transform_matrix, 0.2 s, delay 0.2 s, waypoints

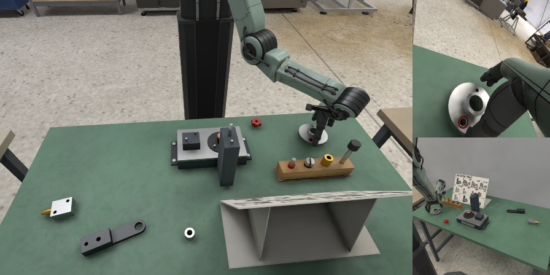R 432 358 42, 0 0 -100, -87 50 0, 115, tips 19 -13 147, 31 126 149, 8 125 150, -13 49 80. Base. Camera 993 -177 677, -67 12 -73, 15 99 2
matrix: -0.502 -0.865 -0.001 0.432 -0.865 0.502 0.000 0.358 0.000 0.001 -1.000 0.042; gripper: 0.115; thumb: 0.019 -0.013 0.147; index: 0.031 0.126 0.149; middle: 0.008 0.125 0.150; ring: -0.013 0.049 0.080
base: 0.000 0.000 0.000

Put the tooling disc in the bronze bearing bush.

matrix: -0.507 -0.862 0.001 0.431 -0.862 0.507 0.001 0.355 -0.002 0.000 -1.000 0.021; index: 0.031 0.125 0.149
